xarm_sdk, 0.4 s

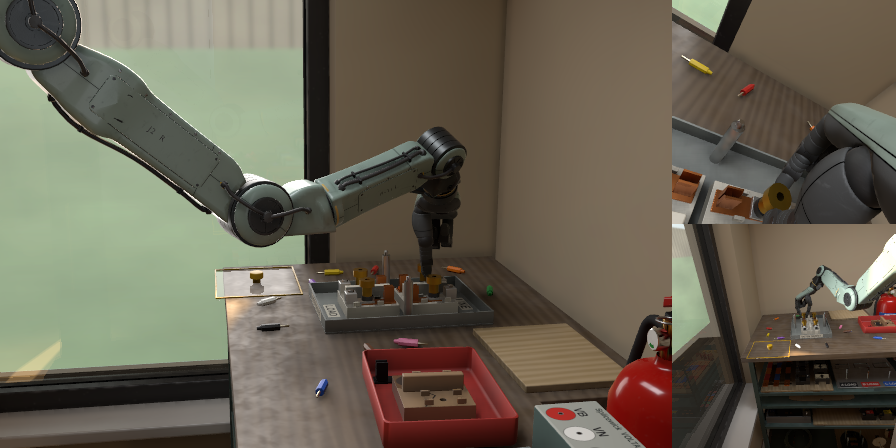R 725 272 77, 0 0 -100, 35 94 0, 11, tips 18 35 148, 21 75 150, 9 54 76, -13 51 68. Base. Camera 219 -1144 500, 22 95 -22, 97 -23 0
arm.set_servo_cartesian([724.7, 272.2, 77.5, -179.9, -0.1, 159.7])
arm.set_gripper_position(79)
arm.move_thumb(18.3, 34.7, 148.3)
arm.move_index(20.8, 75.1, 149.8)
arm.move_middle(8.5, 54.0, 75.9)
arm.move_ring(-13.4, 51.4, 67.7)
base.move(0.0, 0.0, 0.0)

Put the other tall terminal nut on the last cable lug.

arm.set_servo_cartesian([723.8, 272.0, 76.4, -180.2, 0.3, 127.3])
arm.set_gripper_position(0)
arm.move_thumb(21.3, 49.7, 144.5)
arm.move_index(22.8, 61.8, 145.9)
arm.move_middle(8.5, 53.5, 76.2)
arm.move_ring(-13.4, 51.5, 67.6)
base.move(-0.3, 0.0, 0.0)
